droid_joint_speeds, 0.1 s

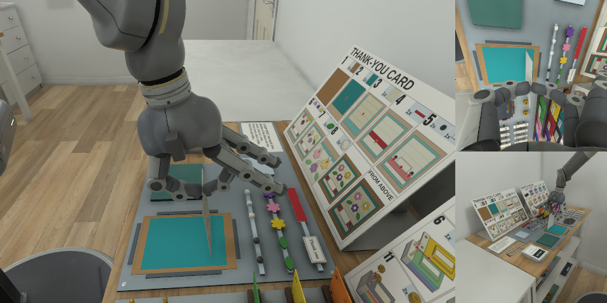R joints 18 20 -28 111 9 49 -50, 488 -341 120, 22 -7 -97, 91 -35 23, 0, tips 0 -13 157, 30 122 159, 0 9 160, -30 117 163. Torso joints 685. Base. Camera 373 -653 436, 36 73 -57, 90 -43 2

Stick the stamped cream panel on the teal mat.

[0.02, 0.02, 0.01, 0.01, 0.03, -0.02, -0.02, 1.00, 0.000, 0.000, 0.000, 0.000, 0.000, 0.000, 0.000, 0.000, 0.000, 0.000, 0.000, 0.000, 0.000, 0.000, 0.000, 0.00]
